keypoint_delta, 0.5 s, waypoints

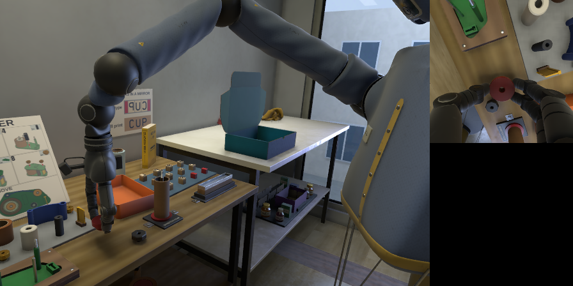R -252 367 654, 1 100 1, -53 0 85, 40, tips 0 -32 176, 15 31 178, -15 29 177. Camera 438, 1 25 97, 100 -5 0

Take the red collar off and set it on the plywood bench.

R494544494489500511506500486t500520494i500482495m500486496
